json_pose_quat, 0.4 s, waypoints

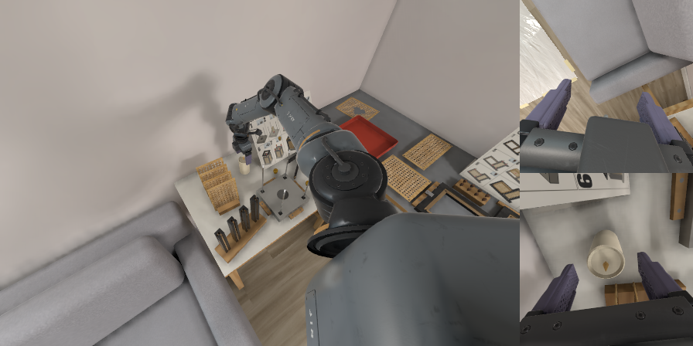R 295 -740 124, -1 0 -100, -63 78 1, 82. L 634 97 311, 0 0 -100, 0 -100 0, 94. Base. Head -86 55. Camera 165 -72 929, 4 -58 -82, -100 -7 0
{"right": {"position": [0.295, -0.740, 0.124], "rotation": [0.002, 0.334, -0.943, -0.003], "gripper": 0.082}, "left": {"position": [0.634, 0.097, 0.311], "rotation": [0.000, -1.000, 0.000, 0.000], "gripper": 0.094}, "base": [0.000, 0.000, 0.000], "head": [-1.501, 0.953]}

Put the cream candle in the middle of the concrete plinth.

{"right": {"position": [0.295, -0.740, 0.075], "rotation": [0.000, 0.333, -0.943, 0.002]}, "head": [-1.499, 0.953]}
